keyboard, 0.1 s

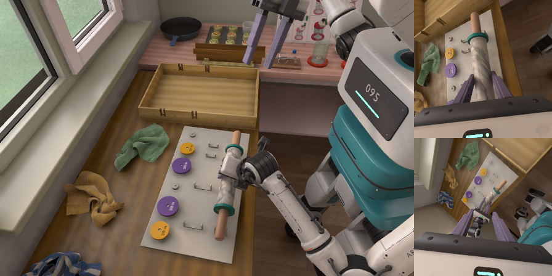R 121 390 637, -31 91 -28, 88 39 28, 56. L 50 738 518, -24 85 48, 92 36 -18, 50. Base. Camera 808, -2 73 69, 100 3 0

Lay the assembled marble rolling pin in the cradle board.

L> f6 x14
